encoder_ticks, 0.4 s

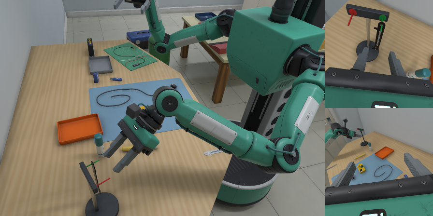R joints 47 41 9 114 -95 84 -7, 583 -326 317, 68 69 -24, 72 -70 0, 110. L joints 71 28 -46 77 -150 78 38, 859 263 139, 77 10 -64, 13 -99 0, 45. Torso joints 458. Camera 944 647 648, -38 -66 -65, -89 46 5
2582,2518,2149,3346,965,3000,1968,110,2852,2363,1521,2926,338,2937,2486,45,458

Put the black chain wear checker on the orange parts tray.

2581,2518,2149,3346,965,3000,1968,110,2861,2366,1501,2911,345,2916,2493,45,458
